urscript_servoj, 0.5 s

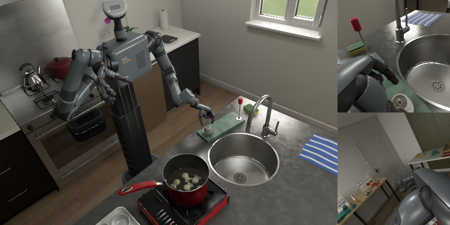R joints 14 68 40 127 -136 91 -74, 512 -382 1584, 89 25 -37, 29 -96 5, 96, tips 17 -13 122, 29 106 123, 6 107 125, -18 107 121. L joints 0 21 -37 103 -22 -73 112, 529 161 1022, 34 -29 -90, -55 -83 6, 30, tips 16 -14 124, 26 -78 125, 6 -44 74, -13 -40 66. Torso joints 921. Base. Camera 1239 -838 2100, -57 54 -62, 75 66 -11
servoj([0.2416, 1.1818, 0.7011, 2.2176, -2.3683, 1.5832, -1.2953]) # right
rq_move(0) # right
set_thumb([0.017, -0.013, 0.122]) # right
set_index([0.029, 0.106, 0.123]) # right
set_middle([0.006, 0.107, 0.125]) # right
set_ring([-0.018, 0.107, 0.121]) # right
servoj([-0.0017, 0.3645, -0.6518, 1.7948, -0.3762, -1.2694, 1.9485]) # left
rq_move(174) # left
set_thumb([0.016, -0.014, 0.124]) # left
set_index([0.026, -0.078, 0.125]) # left
set_middle([0.006, -0.044, 0.074]) # left
set_ring([-0.013, -0.040, 0.066]) # left
set_torso([0.921])
set_base([0.000, 0.000, 0.0000])

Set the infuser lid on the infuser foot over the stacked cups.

servoj([0.0057, 0.3759, -0.6539, 1.8210, -0.3620, -1.2953, 1.9425]) # left
rq_move(165) # left
set_thumb([0.016, -0.011, 0.124]) # left
set_index([0.026, -0.082, 0.126]) # left
set_middle([0.006, -0.044, 0.079]) # left
set_base([0.000, 0.000, -0.0001])
